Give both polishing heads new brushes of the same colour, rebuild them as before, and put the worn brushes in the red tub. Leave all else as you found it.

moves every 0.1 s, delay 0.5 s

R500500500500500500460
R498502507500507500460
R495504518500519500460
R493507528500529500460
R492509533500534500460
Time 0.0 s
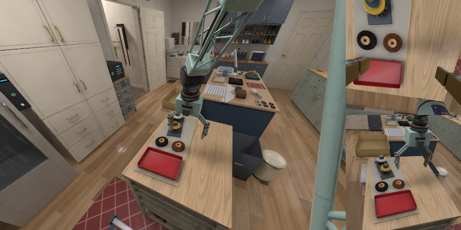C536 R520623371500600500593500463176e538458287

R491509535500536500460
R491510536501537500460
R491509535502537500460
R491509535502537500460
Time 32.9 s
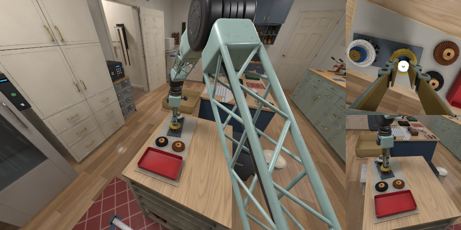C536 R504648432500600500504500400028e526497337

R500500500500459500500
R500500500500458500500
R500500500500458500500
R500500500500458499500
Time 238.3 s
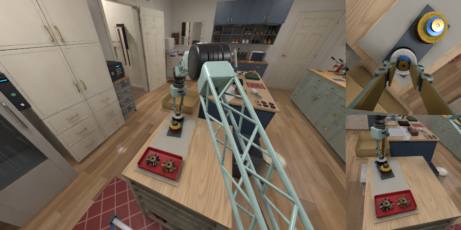C536 R511648467500600500406500465039e530523357

R500500500500458500500
R500500500500458500500
R500500500500458500500
R500500500500459500500
R500500500500459500500
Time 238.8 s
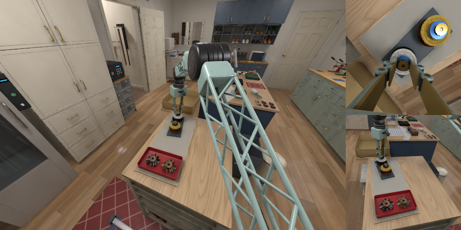C536 R511648467500600500414500449039e530523357

R500500500500458500500
R500500500500458500500
R500500500500458500500
R500500500500459500500
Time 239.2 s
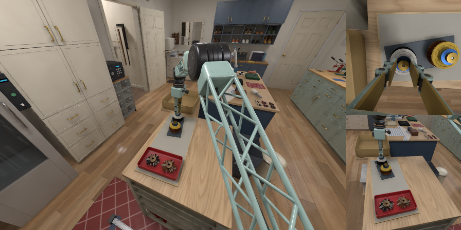C536 R511648467500600500467500406039e529523357

R500500500500458500500
R500500500500458500500
R500500500500459500500
R500500500500458500500
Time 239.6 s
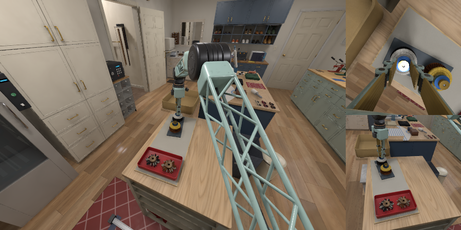C536 R511648467500600500529500404039e529523357

R500500500500458500500
R500500500500458500500
R500500500500459500500
R500500500500459500500
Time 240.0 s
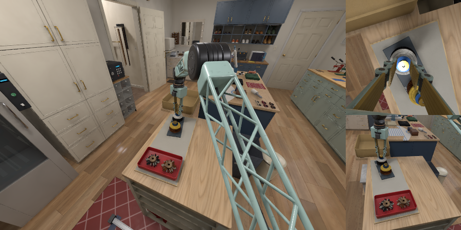C536 R511648467500600500579500439039e529523357

R500500500500458500500
R500500500500458500500
R500500500500458500500
R501500500500459500500
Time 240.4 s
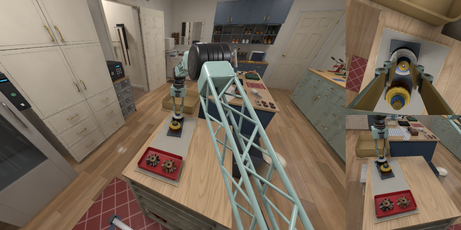C536 R511648467500600500599500489039e529523357

R501500500500458500500
R500500500500458500500
R499500500500458500500
R500500500500459500500
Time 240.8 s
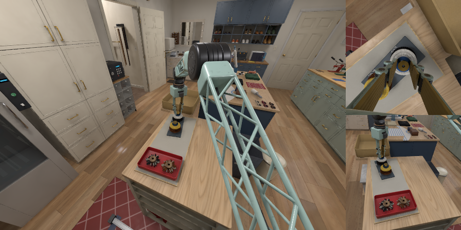C536 R511648467500600500583500556039e530523357

R500500500500458500500
R500500500501458500500
R500500500501458500500
R500499499500459500500
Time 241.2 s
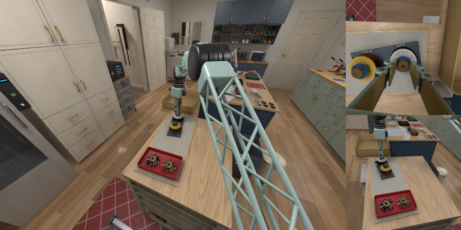C536 R511648467500600500535500594039e530523357

R500500500500459500500
R500500500500458500500
R500500500500458500500
R500500501500458500500
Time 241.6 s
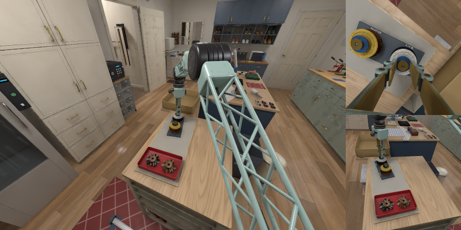C536 R511648467500600500473500596039e530522357

R500500500500458500500
R500500500500458500500
R500500500500464500500
R500500500500479500500
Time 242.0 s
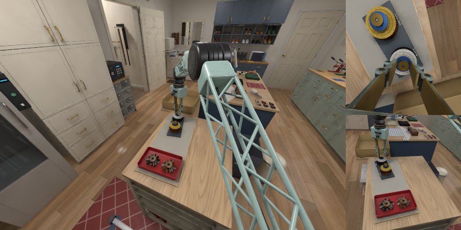C536 R511648467500600500422500563039e530522357

hold
hold
R500500500500501500481
hold
